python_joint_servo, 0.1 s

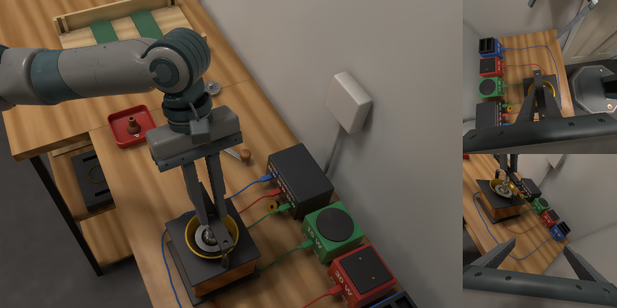R joints -4 2 10 115 30 -68 114, 579 -232 164, 71 31 -63, 65 -64 42, 128. L joints 35 11 -34 90 46 -96 135, 614 22 194, 3 -39 -92, -100 -8 0, 22. Torso joints 930. Camera 503 -313 831, 23 55 -80, 93 -36 2
right.servo_j([-0.070, 0.030, 0.179, 2.011, 0.515, -1.186, 1.998])
right.gripper.move(0.128)
left.servo_j([0.608, 0.189, -0.597, 1.565, 0.806, -1.683, 2.363])
left.gripper.move(0.022)
torso.move(0.930)

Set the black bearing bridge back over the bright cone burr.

left.servo_j([0.603, 0.191, -0.597, 1.562, 0.803, -1.676, 2.358])
left.gripper.move(0.000)
